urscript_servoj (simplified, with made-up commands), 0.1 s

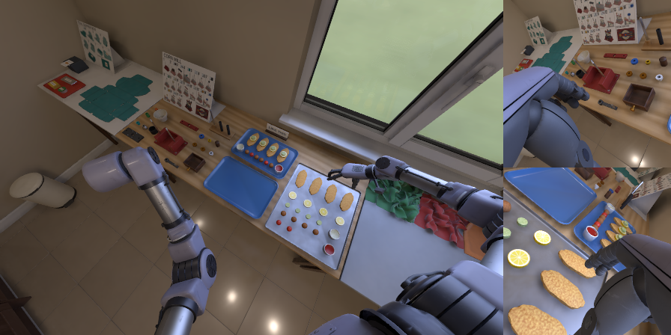R joints -31 76 88 117 -35 -67, 335 -568 157, 0 0 -100, 80 59 0, 96, tips 15 -12 123, 26 105 124, 5 106 125, -11 40 66, -27 37 60. L joints 37 -18 97 -18 -96 -2, 608 165 390, 0 0 -100, -100 0 0, 96, tips 15 12 123, 26 -105 124, 5 -106 125, -16 -106 122, -40 -102 103. Torso joints 758. Base. Camera 219 -28 913, 44 -20 -88, -42 -91 0
right: servoj([-0.5342, 1.3225, 1.5391, 2.0444, -0.6195, -1.1703])
right: rq_move(0)
right: set_thumb([0.015, -0.012, 0.123])
right: set_index([0.026, 0.105, 0.124])
right: set_middle([0.005, 0.106, 0.125])
right: set_ring([-0.011, 0.040, 0.066])
right: set_little([-0.027, 0.037, 0.060])
left: servoj([0.6420, -0.3156, 1.6874, -0.3175, -1.6778, -0.0364])
left: rq_move(0)
left: set_thumb([0.015, 0.012, 0.123])
left: set_index([0.026, -0.105, 0.124])
left: set_middle([0.005, -0.106, 0.125])
left: set_ring([-0.016, -0.106, 0.122])
left: set_little([-0.040, -0.102, 0.103])
set_torso([0.758])
set_base([0.000, 0.000, 0.0000])

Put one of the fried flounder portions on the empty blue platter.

right: servoj([-0.4517, 1.2118, 1.4969, 1.9142, -0.6928, -1.1491])
right: rq_move(4)
right: set_thumb([0.015, -0.007, 0.124])
right: set_index([0.025, 0.100, 0.126])
right: set_middle([0.005, 0.101, 0.125])
right: set_ring([-0.011, 0.039, 0.067])
